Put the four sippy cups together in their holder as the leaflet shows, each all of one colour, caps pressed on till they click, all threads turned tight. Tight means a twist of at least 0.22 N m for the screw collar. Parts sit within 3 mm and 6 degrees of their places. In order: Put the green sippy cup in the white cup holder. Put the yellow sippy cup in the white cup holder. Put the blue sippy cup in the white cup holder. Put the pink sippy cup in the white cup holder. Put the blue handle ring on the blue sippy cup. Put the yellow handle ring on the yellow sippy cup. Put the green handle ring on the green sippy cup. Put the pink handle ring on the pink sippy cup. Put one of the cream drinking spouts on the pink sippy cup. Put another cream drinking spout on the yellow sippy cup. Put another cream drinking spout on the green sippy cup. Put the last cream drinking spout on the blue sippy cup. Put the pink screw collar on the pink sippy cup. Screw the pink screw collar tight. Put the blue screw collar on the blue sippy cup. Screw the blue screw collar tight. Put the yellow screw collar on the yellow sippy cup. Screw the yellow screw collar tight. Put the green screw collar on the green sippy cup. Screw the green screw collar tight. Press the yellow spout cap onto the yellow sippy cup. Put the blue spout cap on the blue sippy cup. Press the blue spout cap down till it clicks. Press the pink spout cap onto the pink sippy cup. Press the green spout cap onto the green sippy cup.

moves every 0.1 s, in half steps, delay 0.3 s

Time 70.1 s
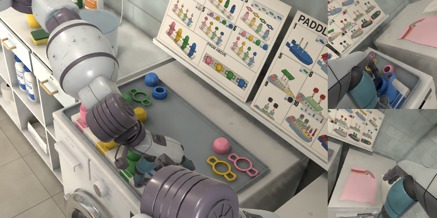C542 R537654331500600500597500526119t521486652i530630654m506630654e436622238 L509710415500600501404500473030t524477634i525407635m509446583e421625502

L539438528500492500500t499500501m500500507e501460498
L562464543500486500500t500500501i499500500
L579494554500484500500m500500502
L583526559499484502500t501500500m500500501
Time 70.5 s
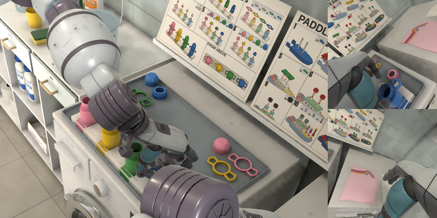C542 R537654331500600500597500526119t521486652i530630654m506630654e436622238 L511701417500600501404501471037t521481641i523402643m509446589e421620502

L583534559500484500500m500500501
L578542556501484498500
L571552552501484498500
L557568540499488497500
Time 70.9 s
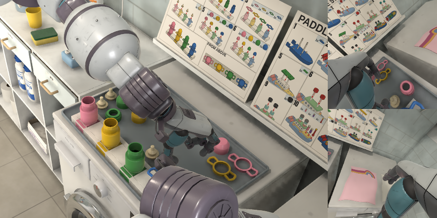C542 R537654331500600500597500526119t521486652i530630654m506630654e436622238 L527700428499600500408499461036t523481642i523402643m509446592e423619500

L542576530501492496500
L523574515502496497500
L512560508501498498500
L503536502
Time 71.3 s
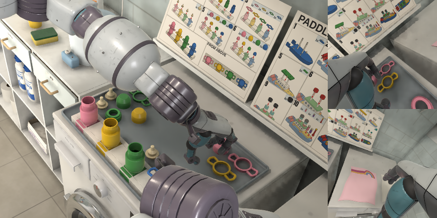C542 R537654330500600500597500525119t521486652i530630654m506630654e436621238 L540711437499600500412499452036t523481642i523402643m509446593e427625493

hold
hold
hold
hold
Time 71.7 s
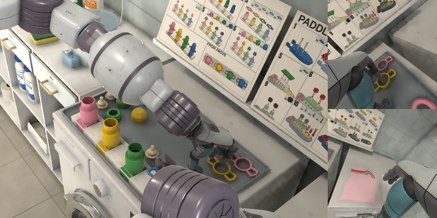C542 R537654331500600500597500526119t521486652i530630654m506630654e436622238 L543722439500600500413500451036t523481642i523402643m509446593e428632490

hold
L499516494
L498530492
L495532485
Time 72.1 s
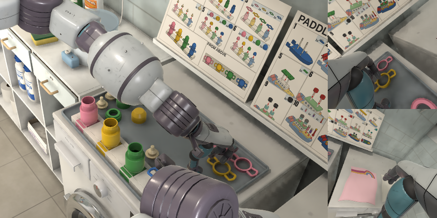C542 R537654331500600500597500526119t521486652i530630654m506630654e436622238 L543722439500600500413500451036t523481642i523402643m509446593e428632490

L497520483
L495508478
L494506477
L493500474
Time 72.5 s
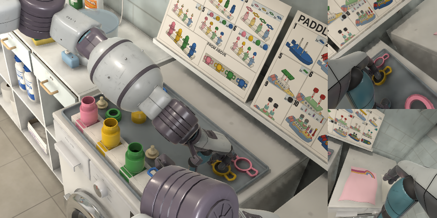C542 R537654331500600500597500526119t521486652i530630654m506630654e436622238 L542727437500600500413500451036t523481642i523402643m509446593e429635488

L494502477
L495500485
L499496497
L501486503
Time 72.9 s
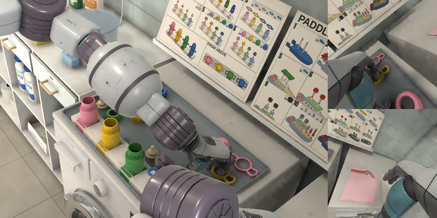C542 R537654331500600500597500526119t521486652i530630654m506630654e436621238 L541727432500600500413500451036t523481641i523402643m509446593e430636487

L503474507500498500500
L506464509500490500500
L514458512500480500500
L529456521500464500500
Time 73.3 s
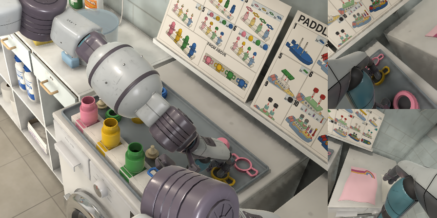C542 R537654331500600500597500526119t521486652i530630654m506630654e436622238 L541726431500600500413500451036t523481641i523402643m509446593e430635486

L542462530500448500500
L537490527500440500500
L527518518500442500500
L513536509502452501500
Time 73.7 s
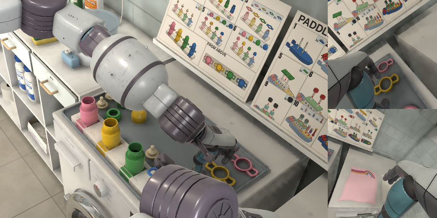C542 R537653331500600500597500525119t521486652i530630654m506630654e436621238 L545717435500600500423500436036t523481641i523402643m509446593e432632484

L505534503503464499500
L500520500503480499500
hold
L500500500
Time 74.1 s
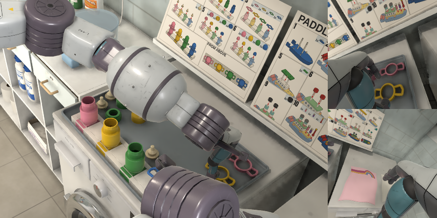C542 R537654330500600500597500525119t521486652i530630654m506630654e436622238 L550720439500600499452499412036t523481641i523402643m509446593e438635471

hold
hold
hold
L500514500t500499500i500501500
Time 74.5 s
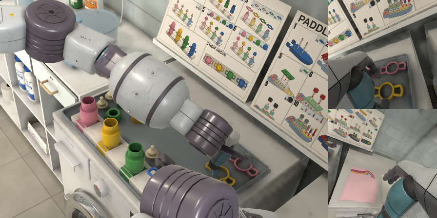C542 R537653331500600500597500526119t521486652i530630654m506630654e436621238 L549722439500600500457500410036t523481641i523402643m509446593e439637467

L498526499t500496499i500504499m500500499
L498534499t500499498i500501498m500500501
L502530501t500498500i500502500m500499500
L502520501t501495499i501506499m500500497
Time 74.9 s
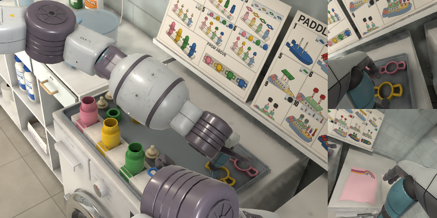C542 R537654331500600500597500526119t521486652i530630654m506630654e436621238 L549724438500600500457500410035t523480641i523403643m509446593e439637466

Lt501500500i500501500m500500499
Lt500498499i500503499m500500499
Lt500495499i500504498m500500496
L499508502t500496499
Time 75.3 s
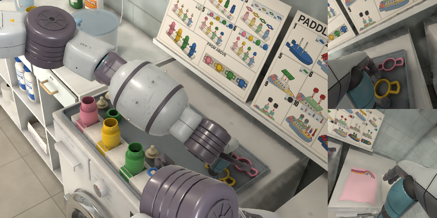C542 R537653330500600500597500526119t521486652i530630654m506630654e436621238 L549728438500600500457501410031t523477640i523407642m509445591e439640465

L499510502i500503499m500500496
L499514502t501498499i500501499m500500496
L499516502i500500499m500500496
Lm500500496
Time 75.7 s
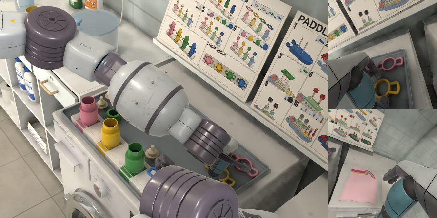C542 R537654330500600500597500525119t521486652i530630654m506630654e436622238 L549728438500600500457500410029t523476639i524409640m509446587e439640465

Lt501498499i500501499m500500497
Lm500499498
hold
Lt500498499
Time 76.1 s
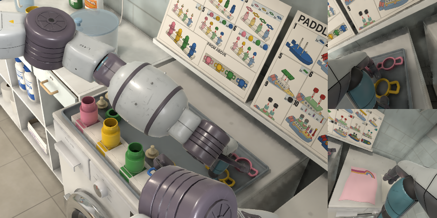C542 R537653330500600500597500525119t521486652i530630654m506630654e436621238 L549728438501600500457501410029t523477637i524408639m509445582e439641464

L501508503m500500501
L499500502
L496476502i500501500
L489448502
L470424509i500501499m500500501
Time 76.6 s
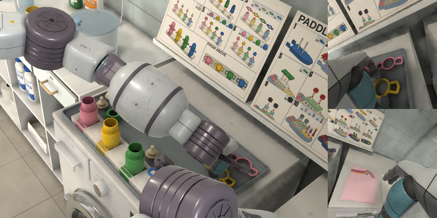C542 R537654330500600500597500526119t521486652i530630654m506630654e436622238 L549729438501600501457501410029t523477636i524409638m509445581e439641464

L444422513
L418438523
L402456529499502502500t501498499
L393470532
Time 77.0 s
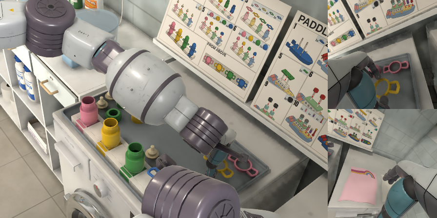C542 R537654330500600500597500526119t521486652i530630654m506630654e436621238 L544716440501600501457501410029t523477636i524408638m509445583e436633475

L391472531
L389472530499502504500
L389472530
L389472530
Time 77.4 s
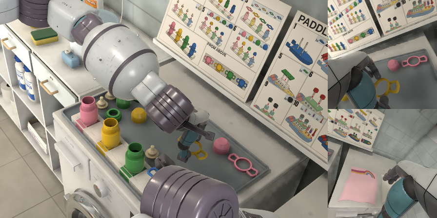C542 R537654331500600500597500526119t521486652i530630654m506630654e436622238 L526709445502600501456502410029t524476635i524408638m509445583e429628491

L389474530
L389474530499502504500
L389472530
L388474532
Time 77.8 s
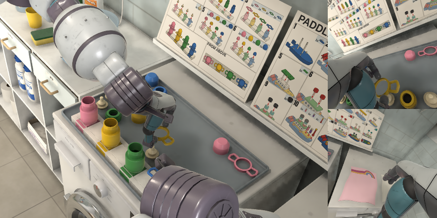C542 R537654330500600500597500526119t521486652i530630654m506630654e436621238 L503703451502600501455501411029t524476635i524408638m509445583e416623508

L395482529
L422508520
L455530514
L482530505501500503500
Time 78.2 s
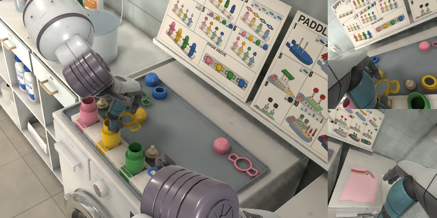C542 R537654331500600500597500526119t521486652i530630654m506630654e436622238 L481697457501600501454501411029t524476635i524408638m509445583e402620521

hold
L501502498
hold
hold
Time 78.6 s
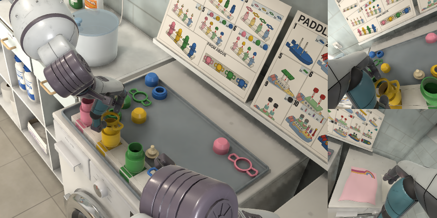C542 R537654331500600500597500525119t521486652i530630654m506630654e436622238 L472701460501600501454501411029t524476635i524408638m509445583e395622527

hold
L499504502
L499510502500498500500t499499500
L499514502
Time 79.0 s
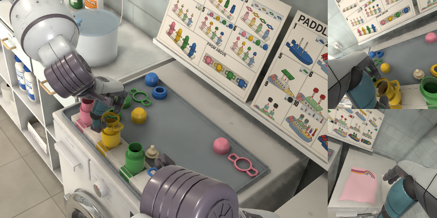C542 R537653331500600500597500526119t521486652i530630654m506630654e436621238 L472701460500600501454501411029t524476635i524408638m509445583e395622526

L500516500500498500500
L500520500e504504498
L500526500e504506498
L500530500
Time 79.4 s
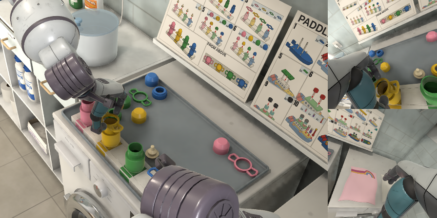C542 R537654331500600500597500526119t521486652i530630654m506630654e436622238 L472703460500600501455501411029t523476635i524408638m509445583e395623526

L500528500
L500518500
hold
L500500500
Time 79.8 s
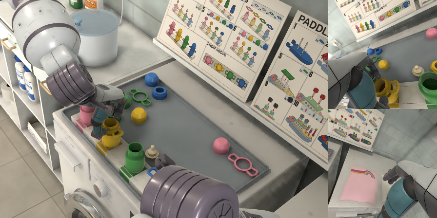C542 R537654331500600500597500526119t521486652i530630654m506630654e436622238 L472708460500600501455501411029t523476636i524408638m509445583e396624526

hold
hold
L499498502t500499500i500501500
Lt500500501i500500501
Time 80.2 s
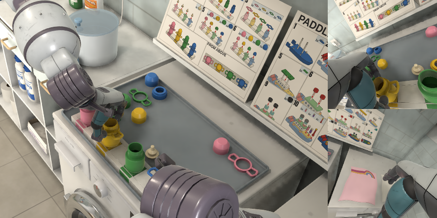C542 R537654331500600500597500526119t521486652i530630654m506630654e436622238 L472710460500600501455501410029t523476636i524408638m509445583e396626525

L500498500t500501502i500499502
Lt498501503i500499503
Lt499502503i499499503
L500496500t498501503i499498504
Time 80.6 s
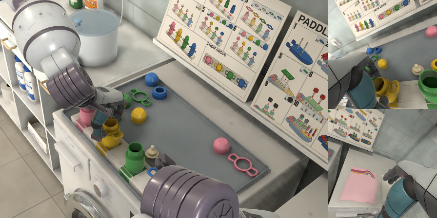C542 R537654331500600500597500526119t521486652i530630654m506630654e436622238 L472709460500600501455501410030t523476636i524407638m509445583e396625526

L501474503t499503503i499498502m500501503
L502450508500498500500i500498501m500501506
L508436527500494500500t501502501m500500507
L516442549500490500500t502501500i500499500m500500506
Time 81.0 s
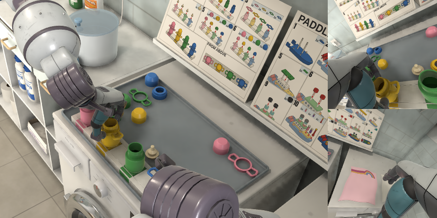C542 R537654331500600500597500526119t521486652i530630654m506630654e436622238 L472709460500600501455501411033t521478640i523405643m509445583e396625526

L525470574500486500500m500500504
L531504592500484500500
L533528599500482500500i500499500
L534534601500482500500m500500501e476506515
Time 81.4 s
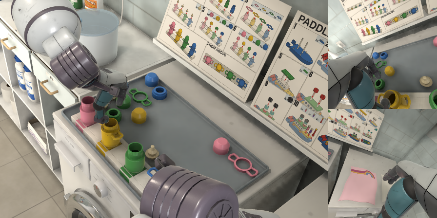C542 R537653330500600500597500526119t521486652i530630654m506630654e436622238 L475697469500600501461501408036t523481641i523403643m509446591e391620529

L533538599500482500500e483508511
L532536597501482498500e488510507
L532540597501482498500
L532538597501482498500
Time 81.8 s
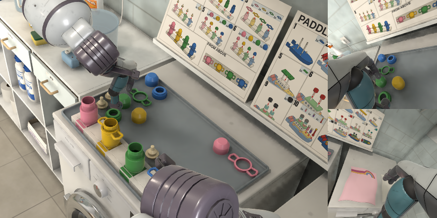C542 R537654331500600500597500526119t521486652i530630654m506630654e436622238 L481702487500600500472500404036t523481641i523403643m509446593e387621531

L531544595501484498500
L528548585501486498500
L519552558501490498500
L512548529501494498500
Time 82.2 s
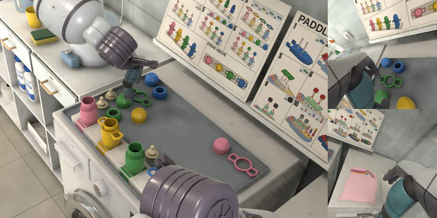C542 R537654331500600500597500525119t521486652i530630654m506630654e436622238 L488710506499600500484500401036t523481641i523403643m509446593e386624532

L503532509
hold
hold
hold
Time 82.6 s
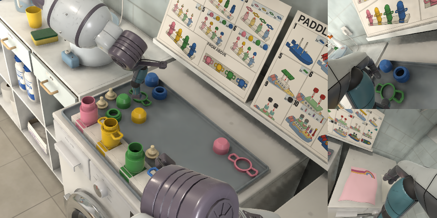C542 R537654331500600500597500525119t521486652i530630654m506630654e436622238 L491721517499600500490500400036t523481641i523403643m509446593e387629531

L501516498t500498497i500502497
L499532497t500498500i500502500
L499542497t500495499i500506499m500500497
L501536498t500500498i500500498m499500500
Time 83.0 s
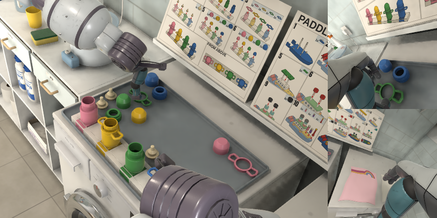C542 R537654331500600500597500526119t521486652i530630654m506630654e436622238 L491720517500600501490500400036t523481641i523403643m509446593e387629531

L501522498m500500501
Lt500502499
hold
L499502502
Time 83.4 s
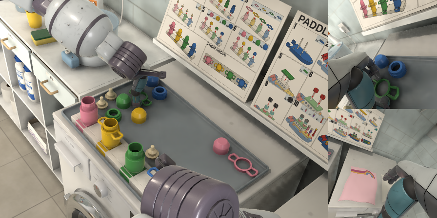C542 R537654331500600500597500526119t521486652i530630654m506630654e436622238 L491728517500600500490500400031t523478639i523406640m508446592e388632530

Lt501500497i501502497
L499506502t500496495i501505496
L500510500
L500508500t500496498i501504498
Lt500501502i500500501m500500499
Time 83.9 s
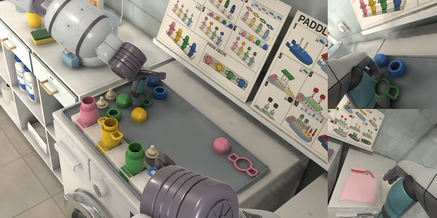C542 R537654331500600500597500526119t521486652i530630654m506630654e436622238 L491728517500600500490500400032t524478638i524405639m509446593e389632530

L500504500t500500502i500502500m500500496
hold
Lt500498500i500502499m500500496
Lm500500496
